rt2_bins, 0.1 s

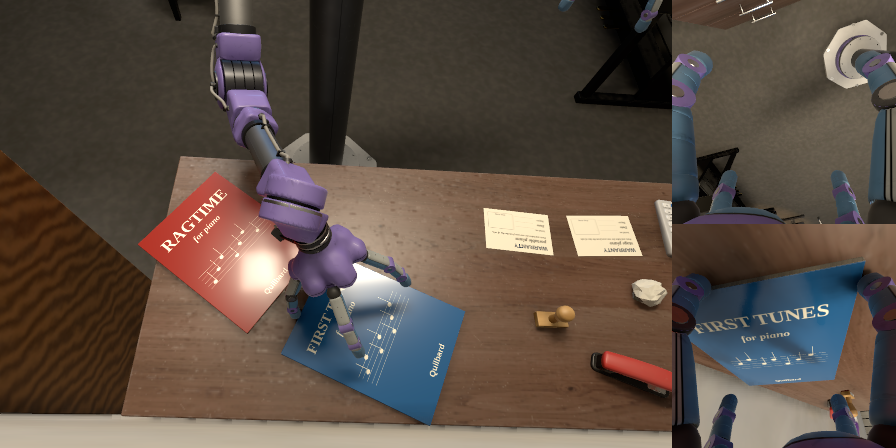R 759 -341 54, 39 23 -89, 21 92 33, 195, tips 0 -111 178, 112 0 178, 0 110 179, -110 0 179. L 444 405 279, 0 0 -100, 0 -100 0, 195, tips 0 110 179, 110 0 179, 0 -110 179, -110 0 179. Camera 914 -495 809, -36 24 -90, 43 90 6

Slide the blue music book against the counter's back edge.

0 138 129 129 129 124 140 0 128 128 128 127 128 128 128 128 128 128 128 128 128 128 128 128 128 128 0 128 128 128 128 128 128 128 128 128 128 128 128
